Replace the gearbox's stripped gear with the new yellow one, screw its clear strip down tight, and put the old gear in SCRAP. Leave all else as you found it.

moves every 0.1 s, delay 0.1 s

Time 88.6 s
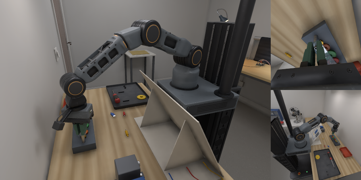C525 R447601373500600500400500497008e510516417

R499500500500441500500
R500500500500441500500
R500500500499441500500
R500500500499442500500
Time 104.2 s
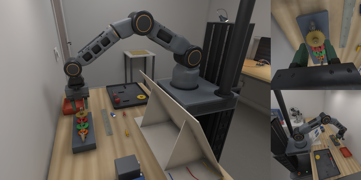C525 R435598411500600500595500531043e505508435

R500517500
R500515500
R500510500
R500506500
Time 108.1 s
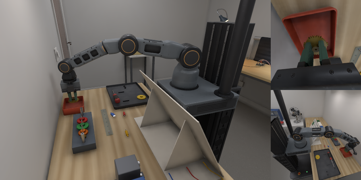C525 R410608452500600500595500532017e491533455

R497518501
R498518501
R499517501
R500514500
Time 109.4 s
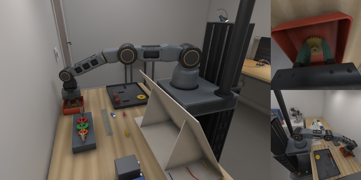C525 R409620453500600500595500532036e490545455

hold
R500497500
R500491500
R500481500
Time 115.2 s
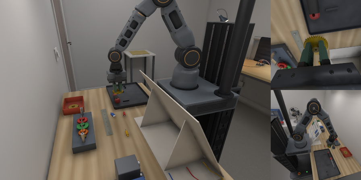C525 R470594446501600501594499534017e526482453

R452502453
R453501452500499501500
R453501452
R454502453499499500500
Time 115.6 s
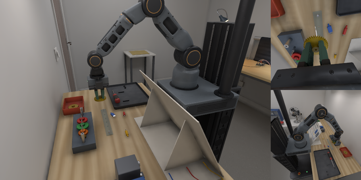C525 R452594428500600501594499535017e517490446

R460504460499499500500
R469507468
R481511480
R492513491
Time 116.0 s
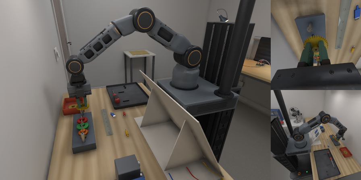C525 R436596412501600500593499536017e506505437

R498509498
hold
R500501500500499500500
hold
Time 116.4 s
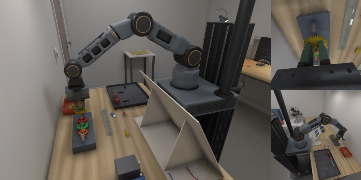C525 R435598411500600500593500536017e504508435

hold
hold
R501502501500501500500
R501504501
R500504501
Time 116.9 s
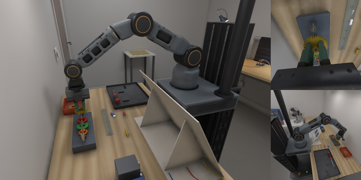C525 R435599411500600500593500536017e504508435

R500505500
R500505500
R500506501
R500505501
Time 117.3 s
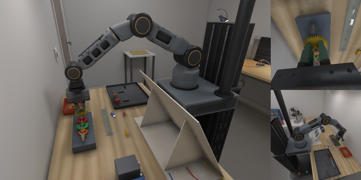C525 R435601411500600500593500536017e504509435

R500505501
R500505501
R500505500
R500505500
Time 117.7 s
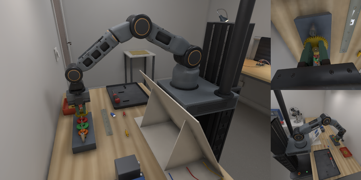C525 R435604411500600500593500536017e503511435

R500504500
hold
hold
R500500501500500500525
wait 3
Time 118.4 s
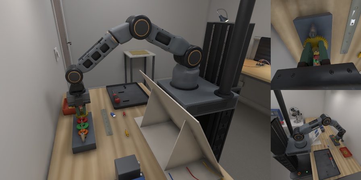C525 R435605411500600500593500536017e503511435

hold
hold
hold
hold
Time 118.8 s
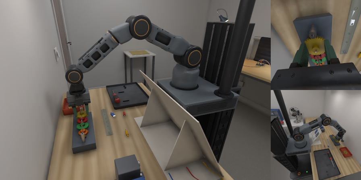C525 R435605412500600500593500536042e503511435

hold
R500494500
R502487500
R512482503
R526483508500501500500
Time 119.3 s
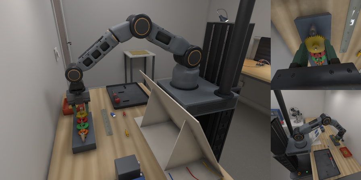C525 R436601412500600500593500536042e505507436

R541490513500503500500
R551501516500503500500
R545515514500502500500
R533527510500502499500
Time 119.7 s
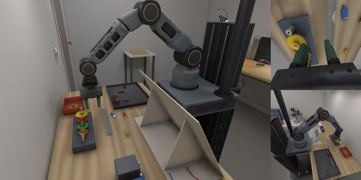C525 R452598417500600500594500533042e513496438

R518534506
R508533503
R503525501501500500500
R501517500
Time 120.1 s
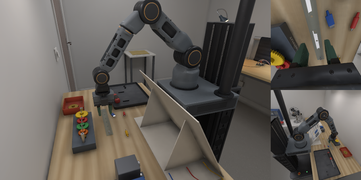C525 R461612420500600500595500531042e512497438

R500508500
hold
R500500500
hold
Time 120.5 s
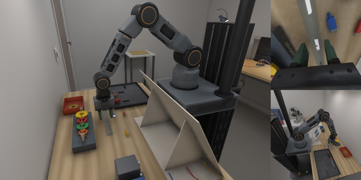C525 R461616420500600500595500531042e510500437

R500501500500500500497
R500506500
R500511499
R500513499
R500512500
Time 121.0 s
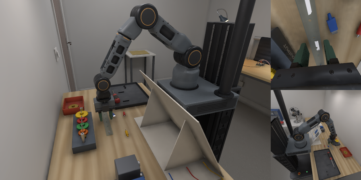C525 R461619420500600501595499531039e509502436

R500507500
R499502500
R500500500
hold
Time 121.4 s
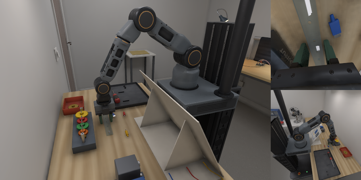C525 R461622419500600500595500531039e507504436

R500500500499500500461
hold
hold
hold
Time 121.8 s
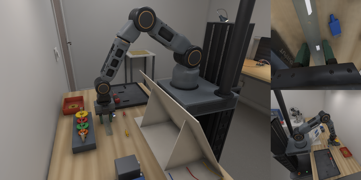C525 R461622419500600500595500531030e507504436

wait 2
R500499500
R500494500
R500487500
R500477500
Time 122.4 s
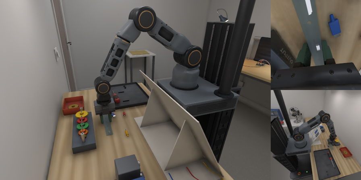C525 R461621419500600500595500531030e508503436

R500467500
R499461499
R496460496
R486465486
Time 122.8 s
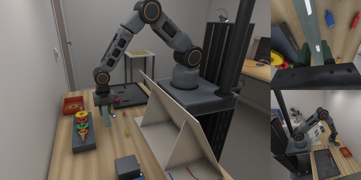C525 R461608419500600500595500531030e514495438

R475472475
R466486465
R461496460
R466504464
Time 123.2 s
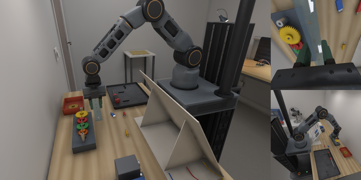C525 R451596409500600500595500531030e514496435

R474506472
R485509484
R495511495
R499508500
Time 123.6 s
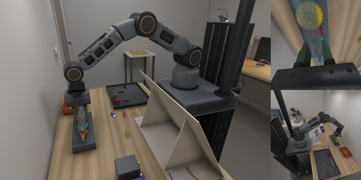C525 R440598397501600500595499531030e507509429

hold
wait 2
R500500500
R500502500
R500503500
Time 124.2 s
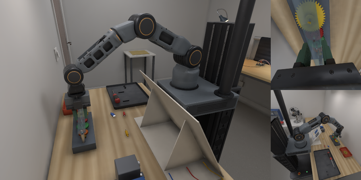C525 R440600397500600500595500531030e506510429

R500504500
R500504500
R500504501
R500503501
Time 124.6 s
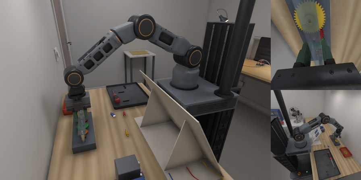C525 R440602397500600500595500531030e506511428

hold
hold
R500501500500500500511
hold
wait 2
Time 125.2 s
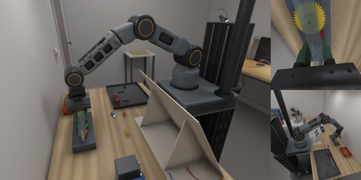C525 R440603397500600500595500531030e506511428

hold
R500499500
R500498500
R500494500
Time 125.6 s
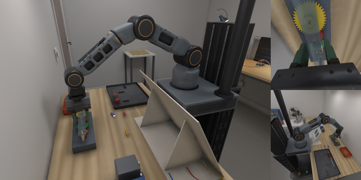C525 R440603397500600500595500531041e506511428

R500489499500498500500
R502484493500488500500
R505482485500476500500
R507488477500464500500
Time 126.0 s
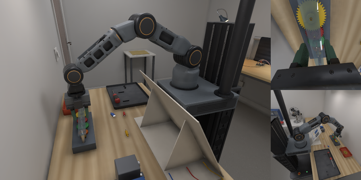C525 R440597395500600500590500543041e508509427

R509496472500455500500
R510500470500450500500
R509500470500450500500
R508500473500454500500
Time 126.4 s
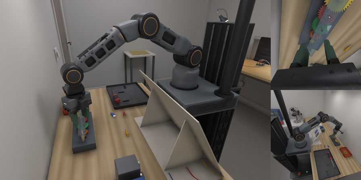C525 R444595383500600500542500591041e510511421

R508501477499461500500
R506500483499472500500
R503500490500482500500
R501500496500491500500
